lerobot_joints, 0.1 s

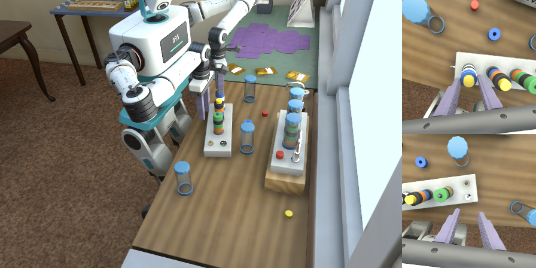R joints 96 43 -85 128 -80 94 -99, 328 -141 213, -1 0 -100, 9 -100 -1, 44. L joints 106 35 -106 136 -85 76 -45, 280 111 155, 0 0 -100, 58 -81 0, 41. Torso joints 351. Base. Camera 795 -985 946, -38 65 -66, 89 45 -7
{"right_j1.pos": 96.4, "right_j2.pos": 43.2, "right_j3.pos": -84.7, "right_j4.pos": 128.5, "right_j5.pos": -80.0, "right_j6.pos": 94.4, "right_j7.pos": -99.4, "right_grip.pos": 34, "left_j1.pos": 106.4, "left_j2.pos": 34.8, "left_j3.pos": -105.9, "left_j4.pos": 136.3, "left_j5.pos": -85.1, "left_j6.pos": 75.9, "left_j7.pos": -45.3, "left_grip.pos": 32, "t1.pos": 350.9, "forward.pos": 0.0, "left.pos": 0.0, "turn_left.pos": 0.0}

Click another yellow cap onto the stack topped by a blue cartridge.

{"right_j1.pos": 96.4, "right_j2.pos": 43.2, "right_j3.pos": -84.7, "right_j4.pos": 128.5, "right_j5.pos": -80.0, "right_j6.pos": 94.3, "right_j7.pos": -99.4, "right_grip.pos": 34, "left_j1.pos": 106.5, "left_j2.pos": 34.8, "left_j3.pos": -105.8, "left_j4.pos": 136.3, "left_j5.pos": -84.9, "left_j6.pos": 76.0, "left_j7.pos": -45.4, "left_grip.pos": 35, "t1.pos": 350.9, "forward.pos": -0.2, "left.pos": 0.1, "turn_left.pos": 0.0}
